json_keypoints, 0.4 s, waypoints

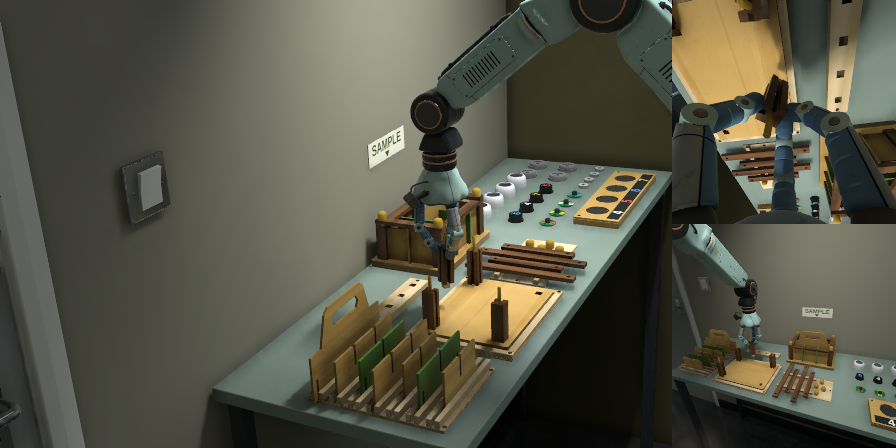R 513 -64 133, 0 0 -100, 70 -71 0, 12, tips 0 -29 146, 6 4 146, -6 3 146. Base. Camera 14 1422 772, 40 -85 -35, -91 -40 -8
{"arm": {"points": [512.4, -64.5, 252.6, 501.5, -53.0, 132.5, 524.4, -76.0, 132.6], "thumb": [0.0, -29.2, 146.5], "index": [5.9, 3.6, 145.8], "middle": [-5.7, 3.5, 146.2]}, "base": [0.0, 0.0, 0.000]}

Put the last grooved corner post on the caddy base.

{"arm": {"points": [424.8, -121.0, 252.3, 422.1, -111.3, 132.4, 427.6, -130.5, 132.3], "thumb": [0.0, -18.5, 142.9], "index": [-5.1, -2.7, 138.5], "middle": [5.4, -3.7, 138.6]}}
